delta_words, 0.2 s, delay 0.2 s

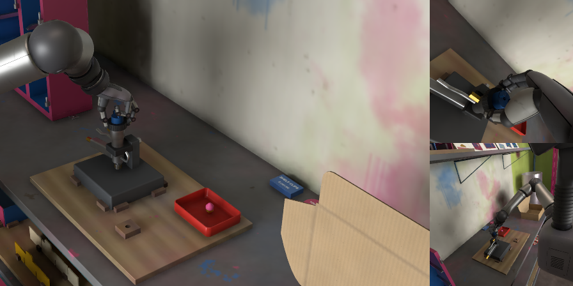R -190 816 1437, -1 100 -1, 87 1 49, 36, tips 13 16 105, 21 64 105, 5 65 105, -9 34 52. Base. Camera 1003, 2 51 86, 100 -4 0

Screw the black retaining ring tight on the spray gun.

R right 2 cw 58 tipright 1 close 14t501523493i498488498m500488497r500501497 B500500500
